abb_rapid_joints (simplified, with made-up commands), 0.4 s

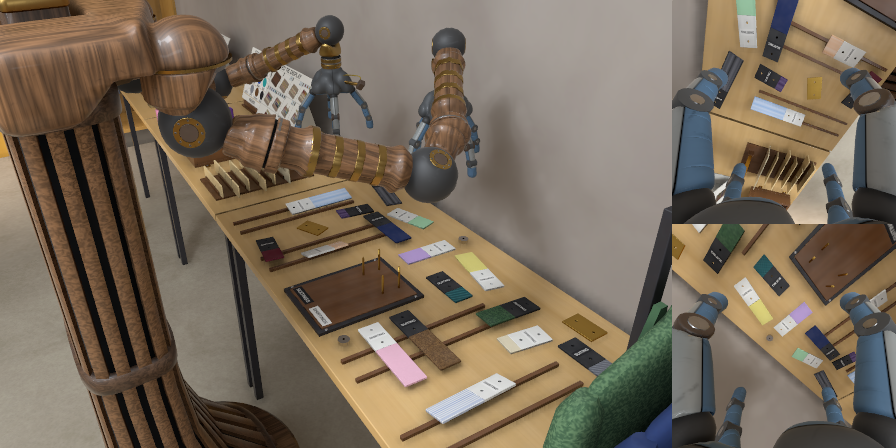R joints 29 69 -63 91 67 -115 -38, 743 -137 323, 0 0 -100, 0 100 0, 195, tips 0 -110 179, 109 0 179, 0 109 179, -109 0 179. L joints 50 67 -70 110 73 -115 116, 649 267 310, 0 0 -100, -43 -90 0, 195, tips 0 110 179, 110 0 179, 0 -110 179, -110 0 179. Torso joints 452. Base. Camera -183 -1224 928, 42 76 -49, 86 -50 -4
T_ROB_R: MoveAbsJ [28.7,69.2,-63.2,90.7,66.8,-115.1,-38.3], v10, fine, tool0;
T_ROB_R: g_MoveTo 195.4;
T_ROB_R: Set_thumb [0.0,-109.6,178.9];
T_ROB_R: Set_index [109.4,0.0,179.0];
T_ROB_R: Set_middle [0.0,109.4,179.0];
T_ROB_R: Set_ring [-109.4,0.0,179.0];
T_ROB_L: MoveAbsJ [50.4,67.3,-70.0,109.9,73.4,-115.2,115.9], v10, fine, tool0;
T_ROB_L: g_MoveTo 195.4;
T_ROB_L: Set_thumb [0.0,109.7,178.8];
T_ROB_L: Set_index [109.8,0.0,178.8];
T_ROB_L: Set_middle [0.0,-109.8,178.8];
T_ROB_L: Set_ring [-109.8,0.0,178.8];
Set_torso [452.1];
Set_base [0.0,0.0,0.0];

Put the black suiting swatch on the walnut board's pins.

T_ROB_R: MoveAbsJ [28.7,74.2,-63.4,90.0,72.2,-115.5,-36.6], v50, fine, tool0;
T_ROB_L: MoveAbsJ [49.9,72.1,-68.5,109.4,78.9,-115.5,117.8], v50, fine, tool0;
Set_torso [409.4];
Set_base [0.1,0.0,0.0];
